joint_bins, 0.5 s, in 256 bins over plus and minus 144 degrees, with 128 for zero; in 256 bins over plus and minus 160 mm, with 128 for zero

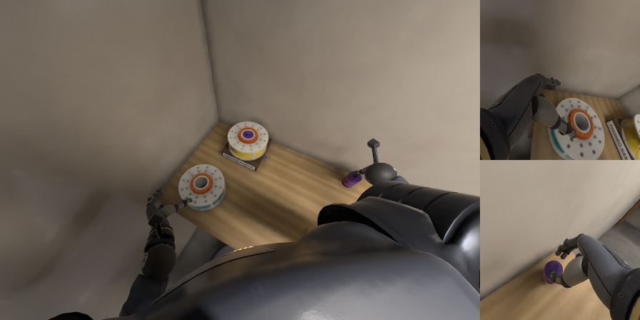R joints -51 37 36 117 7 -71 117, 236 -620 118, 39 -12 -91, -30 -95 0, 37, tips 15 21 125, 24 73 125, 6 73 125, -10 40 66, -21 39 60. L joints -30 20 -29 136 -42 -54 122, 378 127 173, 65 -53 -54, -60 -80 7, 96, tips 15 12 123, 24 -106 124, 6 -106 125, -10 -40 66, -21 -39 59. Torso joints 878. Base. Head -20 57. Camera 115 -24 715, 51 -19 -84, -34 -94 0

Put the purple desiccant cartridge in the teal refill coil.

130 127 125 125 126 130 128 53 128 138 128 128 118 128 128 118 128 128 128 128 128 128 128 128 128 128 128 128 128 128 255 128 128 128 128 128 128 128 128 128 128 128 128 128 128 128 128 128 128 128 128 128
